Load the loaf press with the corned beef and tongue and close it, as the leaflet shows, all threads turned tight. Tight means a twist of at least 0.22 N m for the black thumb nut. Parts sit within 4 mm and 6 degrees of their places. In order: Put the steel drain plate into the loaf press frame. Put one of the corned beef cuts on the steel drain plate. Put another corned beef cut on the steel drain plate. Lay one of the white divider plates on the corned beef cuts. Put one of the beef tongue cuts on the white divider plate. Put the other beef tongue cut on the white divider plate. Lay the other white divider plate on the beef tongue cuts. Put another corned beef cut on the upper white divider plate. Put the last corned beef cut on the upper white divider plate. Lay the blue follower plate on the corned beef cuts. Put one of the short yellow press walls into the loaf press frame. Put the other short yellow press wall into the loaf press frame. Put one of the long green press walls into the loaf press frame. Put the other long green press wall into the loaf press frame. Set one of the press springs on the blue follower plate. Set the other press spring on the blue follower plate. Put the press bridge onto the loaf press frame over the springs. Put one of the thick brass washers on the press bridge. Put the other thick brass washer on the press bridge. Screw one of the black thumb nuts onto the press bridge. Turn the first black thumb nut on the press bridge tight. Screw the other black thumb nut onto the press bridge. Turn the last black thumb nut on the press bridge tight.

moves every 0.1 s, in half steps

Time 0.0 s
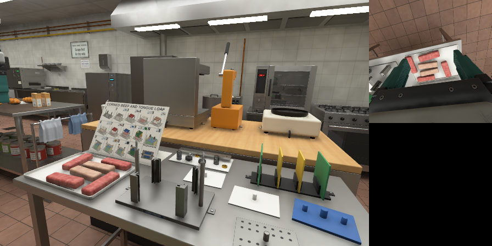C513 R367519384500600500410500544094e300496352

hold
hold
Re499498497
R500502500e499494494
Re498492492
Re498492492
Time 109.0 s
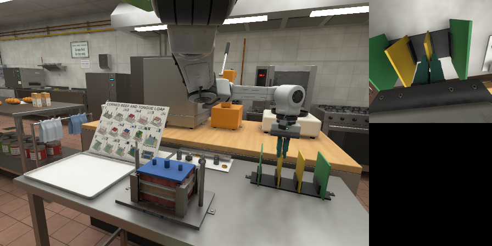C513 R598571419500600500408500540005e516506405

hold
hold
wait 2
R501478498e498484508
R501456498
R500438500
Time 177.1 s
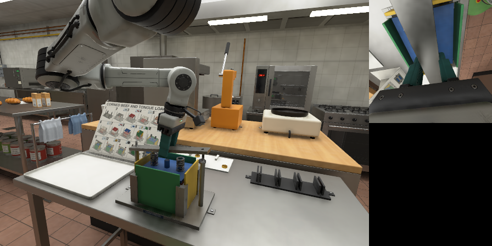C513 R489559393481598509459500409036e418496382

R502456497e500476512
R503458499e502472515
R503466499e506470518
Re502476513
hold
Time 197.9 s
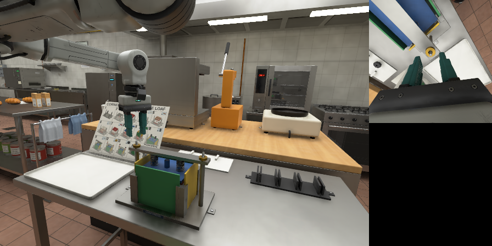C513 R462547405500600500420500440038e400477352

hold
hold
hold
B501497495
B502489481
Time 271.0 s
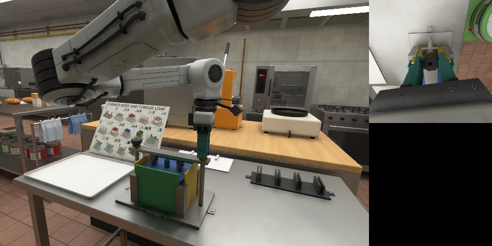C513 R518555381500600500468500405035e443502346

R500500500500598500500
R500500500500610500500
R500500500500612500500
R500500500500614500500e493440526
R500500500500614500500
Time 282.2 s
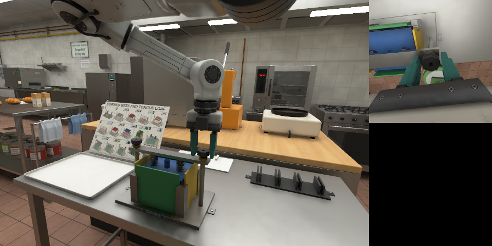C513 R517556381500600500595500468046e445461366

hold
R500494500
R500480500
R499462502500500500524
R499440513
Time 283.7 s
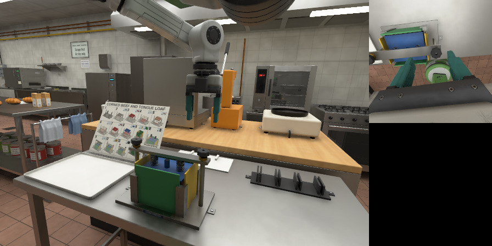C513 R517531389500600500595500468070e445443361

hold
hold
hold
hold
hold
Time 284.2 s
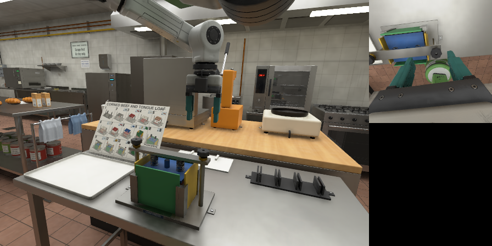C513 R517531389500600500595500468070e445443361

done
